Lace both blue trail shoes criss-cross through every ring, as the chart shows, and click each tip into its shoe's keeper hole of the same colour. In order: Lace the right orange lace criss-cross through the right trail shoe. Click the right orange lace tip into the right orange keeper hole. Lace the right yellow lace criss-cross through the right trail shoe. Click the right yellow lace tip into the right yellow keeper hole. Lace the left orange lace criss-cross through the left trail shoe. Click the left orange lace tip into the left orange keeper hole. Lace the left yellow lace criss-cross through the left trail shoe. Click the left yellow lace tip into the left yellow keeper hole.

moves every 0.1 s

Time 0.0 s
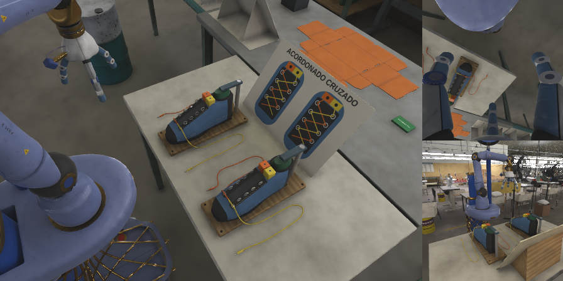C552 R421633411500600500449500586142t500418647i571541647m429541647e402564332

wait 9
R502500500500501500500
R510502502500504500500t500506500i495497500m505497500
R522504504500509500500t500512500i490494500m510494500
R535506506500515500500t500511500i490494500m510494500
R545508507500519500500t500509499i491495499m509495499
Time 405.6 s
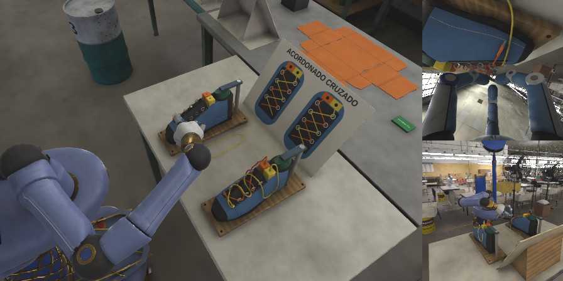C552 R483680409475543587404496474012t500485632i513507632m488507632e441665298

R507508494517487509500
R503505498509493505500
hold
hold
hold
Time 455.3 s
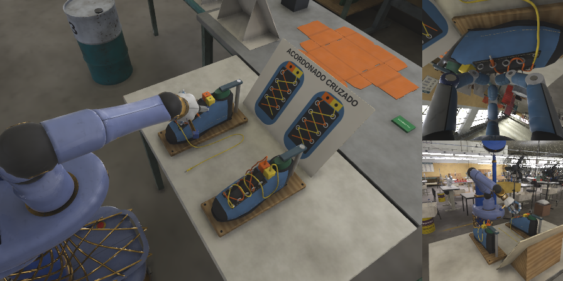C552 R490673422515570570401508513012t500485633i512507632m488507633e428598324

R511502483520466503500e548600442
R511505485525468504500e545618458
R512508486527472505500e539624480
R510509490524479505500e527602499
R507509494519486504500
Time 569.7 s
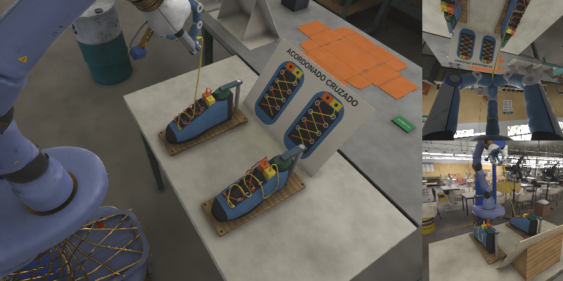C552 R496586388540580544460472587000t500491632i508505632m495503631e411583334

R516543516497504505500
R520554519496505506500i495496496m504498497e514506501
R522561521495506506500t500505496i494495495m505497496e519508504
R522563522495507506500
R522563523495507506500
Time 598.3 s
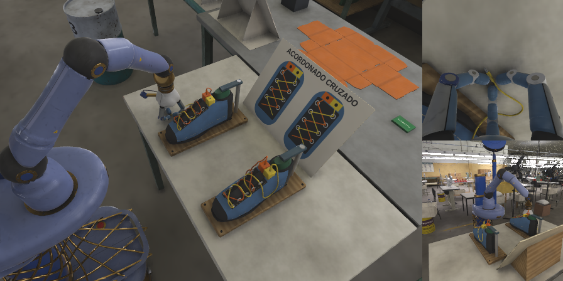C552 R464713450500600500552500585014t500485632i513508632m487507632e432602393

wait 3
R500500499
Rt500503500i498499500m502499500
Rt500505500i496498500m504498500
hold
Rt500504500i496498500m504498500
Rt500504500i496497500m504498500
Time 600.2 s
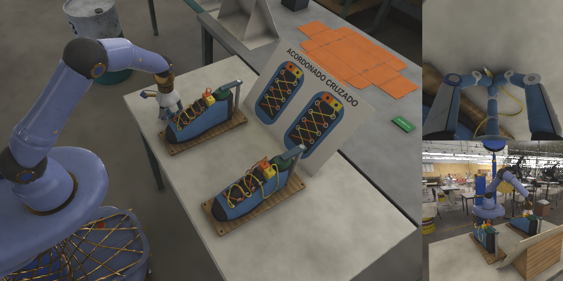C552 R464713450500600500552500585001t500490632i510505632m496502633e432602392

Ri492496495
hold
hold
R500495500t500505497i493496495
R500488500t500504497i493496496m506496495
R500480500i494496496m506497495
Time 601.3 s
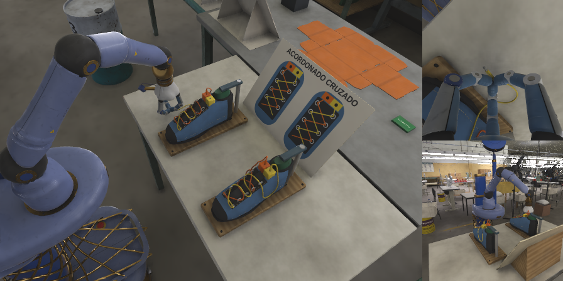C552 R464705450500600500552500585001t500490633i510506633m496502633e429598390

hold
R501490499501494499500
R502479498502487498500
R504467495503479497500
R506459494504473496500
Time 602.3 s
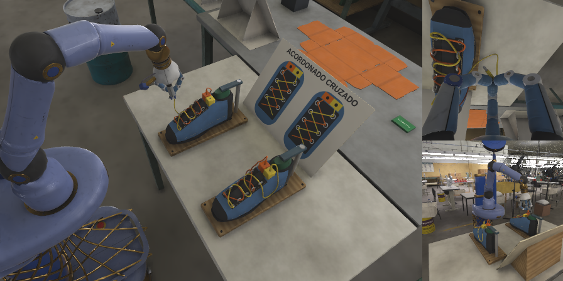C552 R472674444512597519472485595001t500490633i510505633m496502633e420585371

R520473482506466486500
R521475481506467484500
R522476481505467483500e492494470
R523477481504467482500
R523478481503469481500
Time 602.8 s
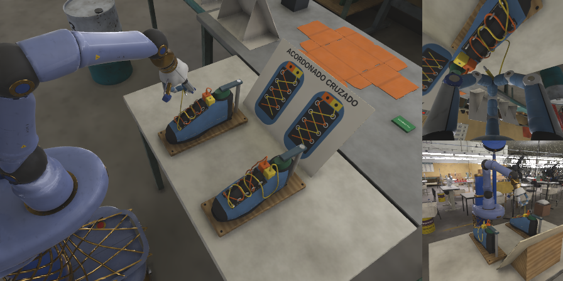C552 R484660434523589538420495560001t500490633i510505633m496502633e415581356

R520483484502472481500
R517491488502476483500
R512507494502484488500
R507521499501491492500
R503530505500496496500
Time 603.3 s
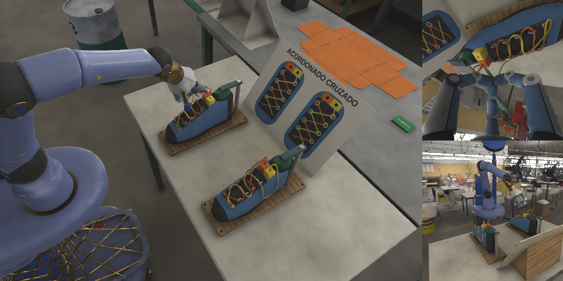C552 R490662431530582549407514533001t500490633i510506633m496502633e417583346

R501532506
R500530506500500500500
R500525505
R500514503
R499505501m504498497
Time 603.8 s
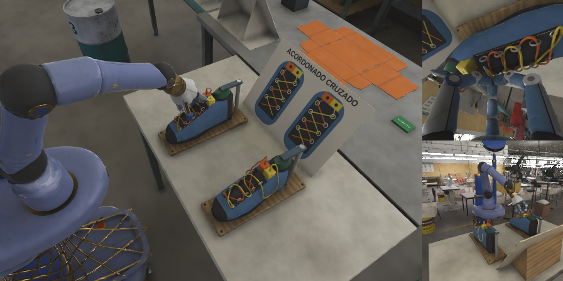C552 R491674434530582549406514532001t500490633i510506633m496502633e424586348

hold
hold
Ri496498497
R501500499
R502502500
R502504501501499501500
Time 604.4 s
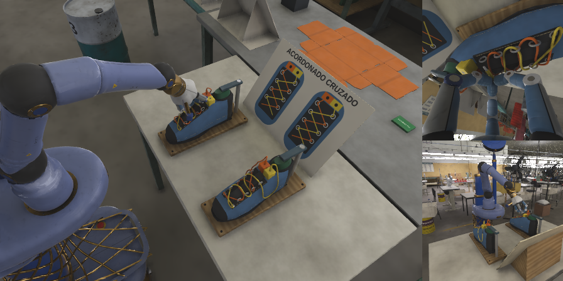C552 R491675434530582549407515532001t500490633i510506633m496502633e424587348

R502504501501499502500
R503504500
R502504501
R502503501
hold
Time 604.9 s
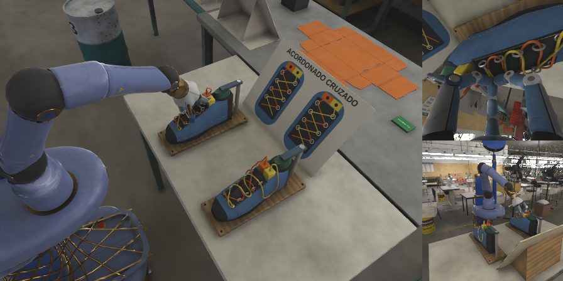C552 R492677434528582550406513532001t500490633i510506633m496502633e427589348

R501500499
R502500498
R503501497
R504501497
R504501497
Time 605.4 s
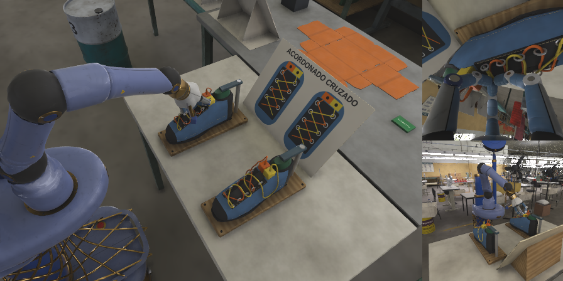C552 R493677433528582550406513532001t500490633i510506633m496502633e428589347

R503500497
R503500497
R503499497
R503499497
R502499497
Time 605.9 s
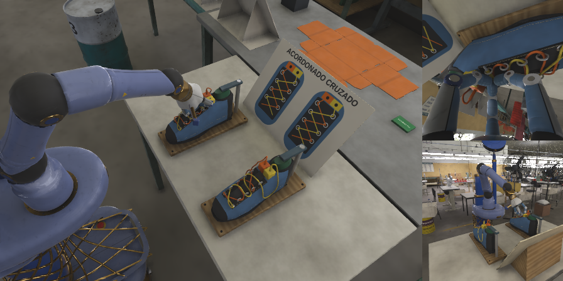C552 R495677432528582550406513532001t500490633i510506633m496502633e428590346

R502499497
R502499497
R502499498
hold
R500500499
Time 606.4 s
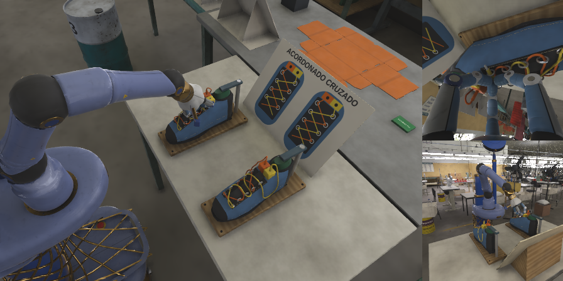C552 R496677431528582550406513532001t500490633i510506633m496502633e429590345

R500500499t500501499i498498498m501500498
Rt500498500i500500499m496503499
Rt500496500i502501499m493504499
Rm493504500
Ri502501500
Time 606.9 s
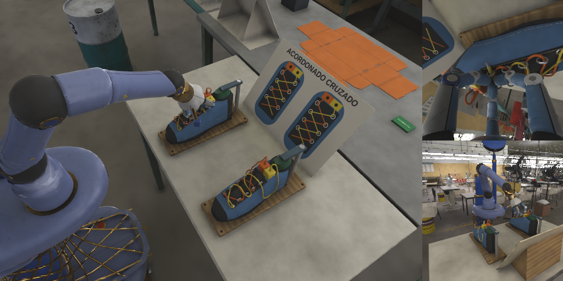C552 R496677430528582550406513532008t500487633i511506632m490505632e429590345

hold
hold
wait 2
R498495499
R496490497500499501500t500499500i501500500
R495486495502495501500
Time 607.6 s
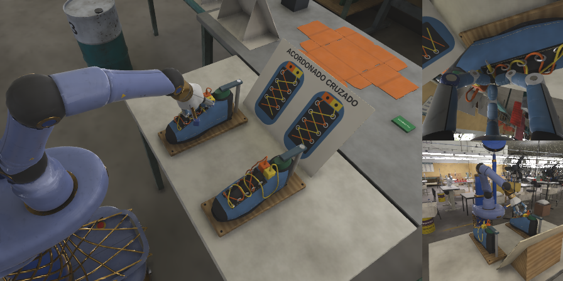C552 R495675430527582550406512531011t500486633i512507632m488507633e427589344

R497486492504489502500
R502491488508480504500
R507496486513472506500
R510500483519468505500
R510502484524467505500e545596456
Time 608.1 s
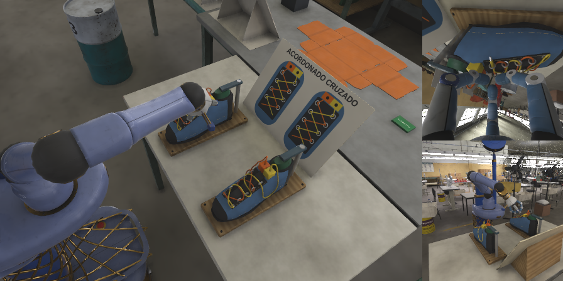C552 R495671424500573569400504496012t500486633i513507632m488507633e440610323

R511504485528470505500e542614469
R512508487529475506500e535618490
R510510490526481506500e523597507
R507509494520487505500
R503506497511493503500e506539512
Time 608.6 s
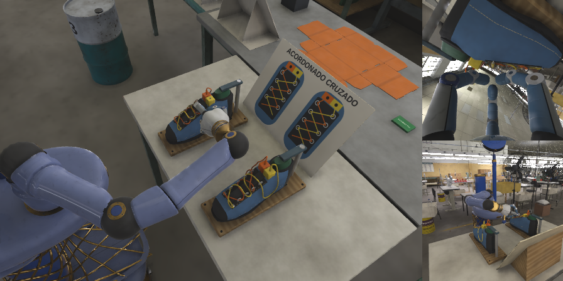C552 R500672418464536586409507459012t500486633i513507632m488507633e455657318

hold
hold
hold
R500507507e502512505
R500513514e504519510
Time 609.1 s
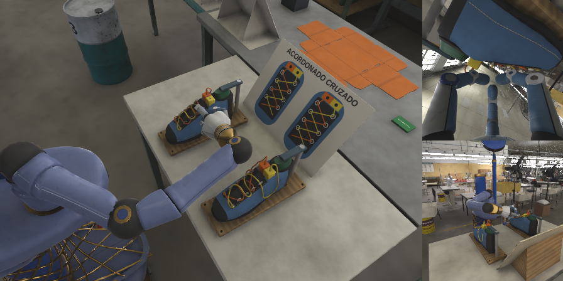C552 R500674418462533587410508457012t500486633i513507632m488507633e456664320

R500514516e503517510
R498509513
R497507510
R496504509
hold
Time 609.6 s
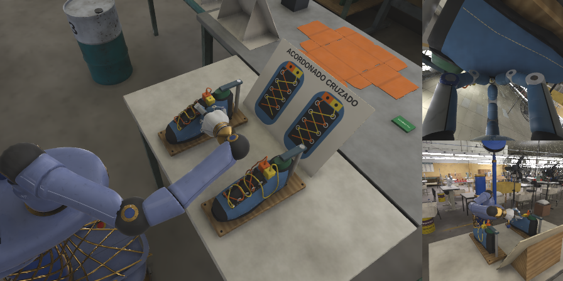C552 R499679425462532587410507457012t500486633i513507632m488507633e457669324

hold
hold
Rt500505500i496498501m504498500
hold
R499500501t500505500m504497500
Ri496498500m504497500
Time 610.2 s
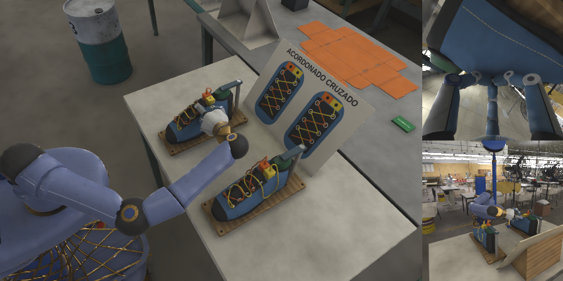C552 R499679425462532587410508458003t500490633i509505633m492505633e457669323

Rt500499500i501500500m504497500
Rt500502499i498499499m502499499
Rt500504497i496497496m503499497
hold
Rt500504498i495497497m503498498
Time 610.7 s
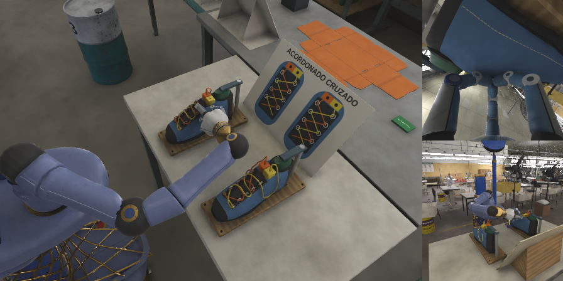C552 R499679425462532587410508458001t500491632i508505632m494504632e457669323

Rm503498498
Rt500504498i495496497
Ri495496496
hold
Rt500505497i494495495m505498497
R502500498
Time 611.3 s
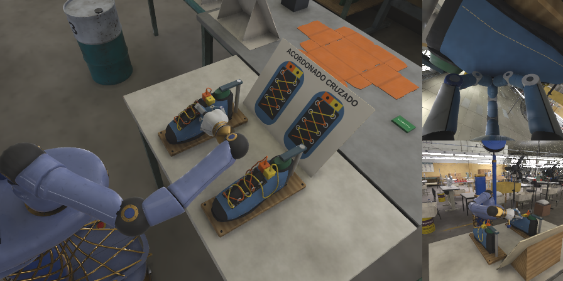C552 R499679425462532587410508457001t500491632i508505633m494503632e457669323

R506501493
R509496486m504498497
R510486480i496495496m502498499
R509476476499501500500t500504498m503498498
R508469473497502502500t500503498i496496497m502499498
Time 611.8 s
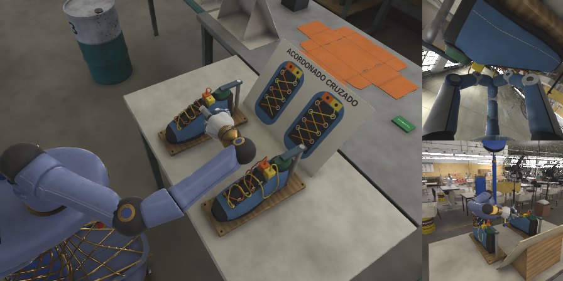C552 R503672416463533587409507458001t500491633i508505633m494503632e457665322

R505463475491505505500i496496496m503498498
R502459481483510510500t500504497i495495495m504498497
R498458488477516513500i494495495
R496458492475521515500t500505496i493495494m505497496
R495457494475524515500i493494494
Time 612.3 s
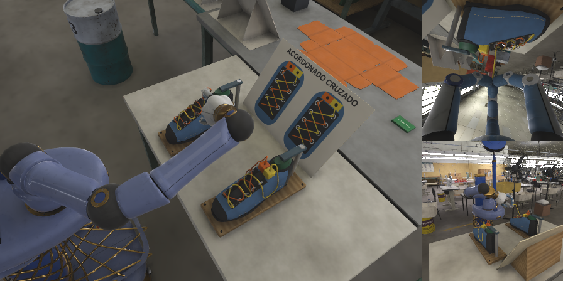C552 R503652408475556579404477486000t500491632i508505633m494503631e452641317

R495458495476526514500e481440506
R494458496478527513500
R494458495479530512500
R494458495481532510500
R494458496483533508500
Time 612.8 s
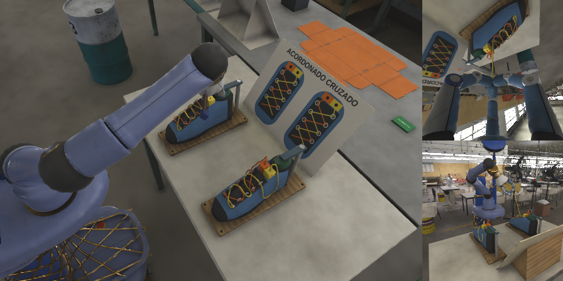C552 R501631405498580560420463547000t500491632i508505633m495503631e440610323

R494458496485534506500
R494459496486535504500
R494464496489532503500
R496471498493525501500
R498482498496516500500
